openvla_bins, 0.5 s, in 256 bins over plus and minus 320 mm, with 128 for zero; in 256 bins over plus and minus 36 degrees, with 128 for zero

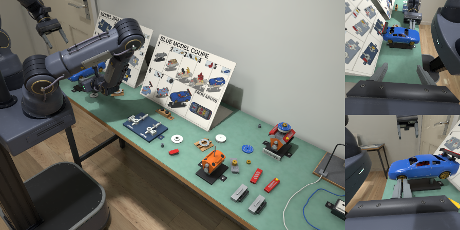R -431 -166 1405, -71 -19 68, 68 -45 58, 4. L -591 -372 1510, 51 86 6, -68 45 -58, 80. Base. Camera 807, 1 -79 -62

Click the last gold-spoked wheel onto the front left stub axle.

130 129 127 128 128 128 16 128 128 128 128 128 128 186 128 128 128
